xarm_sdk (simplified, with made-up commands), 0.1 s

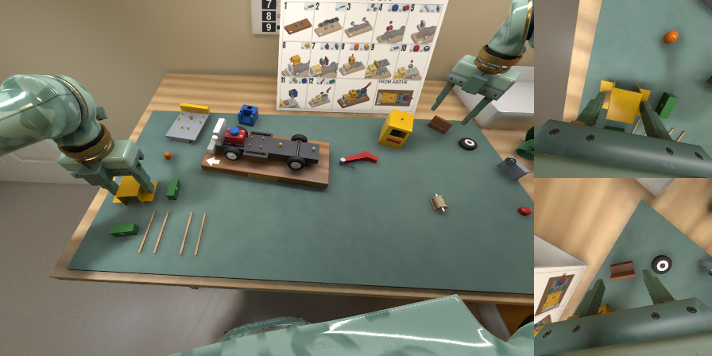R 543 -569 70, 0 0 -100, -83 -55 0, 66. L 461 230 42, 0 0 -100, -11 -99 0, 62. Base. Head -10 55. Camera 165 -13 436, 57 -10 -82, -17 -98 0
right.set_servo_cartesian([542.5, -568.7, 69.6, -179.9, -0.1, -56.6])
right.set_gripper_position(513)
left.set_servo_cartesian([461.3, 230.1, 42.2, 179.8, -0.2, -6.2])
left.set_gripper_position(476)
base.move(0.0, 0.0, 0.0)
head.move(-9.9, 54.9)

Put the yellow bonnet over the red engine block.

right.set_servo_cartesian([542.5, -568.7, 69.5, -179.9, -0.1, -56.6])
left.set_servo_cartesian([461.8, 229.9, 42.6, 179.8, -0.2, -6.2])
left.set_gripper_position(175)
